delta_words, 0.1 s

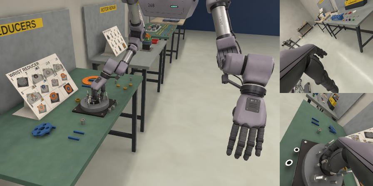R -242 625 1120, -6 100 5, -71 -1 -70, 6, tips 12 31 125, 21 53 124, 5 53 126, -12 42 58, -28 40 53. L 290 392 469, 0 100 0, 42 0 91, 96, tips 15 12 123, 26 -105 124, 5 -106 125, -16 -106 122, -40 -102 103. Base. Camera 692, 1 46 89, 100 -3 0

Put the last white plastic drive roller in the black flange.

R right 0 open 2t500499500i500501500m500501500r500500500l500500500 L right 0
